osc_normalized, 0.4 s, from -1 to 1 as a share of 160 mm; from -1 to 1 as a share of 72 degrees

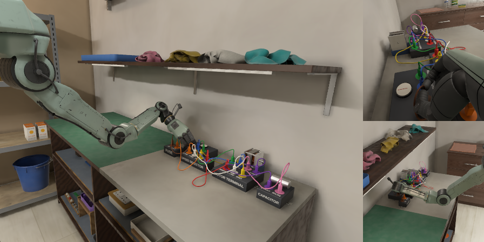R 783 -20 64, 58 -28 -77, -43 -90 1, 0, tips 25 45 127, 25 66 129, 8 52 82, -13 49 72. Base. Camera -25 -810 468, 65 72 -25, 75 -66 3

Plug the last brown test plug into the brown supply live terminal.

[-0.055, 0.028, 0.174, -0.001, 0.004, 0.007, 0.88, -0.009, -0.087, 0.013, -0.014, 0.082, 0.009, 0.000, -0.001, 0.021, 0.000, -0.001, 0.031, 0.000, 0.000, 0.000]
